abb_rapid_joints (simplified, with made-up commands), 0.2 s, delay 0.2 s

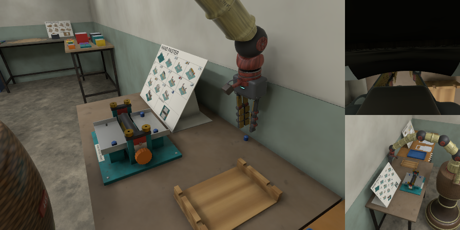R joints -4 51 25 54 0 40 -1, 829 60 71, 17 1 -99, 9 -100 0, 28. Torso joints 272. Base. Camera 388 -384 433, 30 82 -49, 93 -36 -3
MoveAbsJ [-4.2,50.6,24.9,54.0,0.2,40.2,-1.4], v10, fine, tool0;
g_MoveTo 27.7;
Set_torso [272.4];
Set_base [0.0,0.0,0.0];

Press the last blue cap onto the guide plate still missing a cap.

MoveAbsJ [-4.2,51.0,24.9,53.7,0.1,39.5,-1.1], v10, fine, tool0;
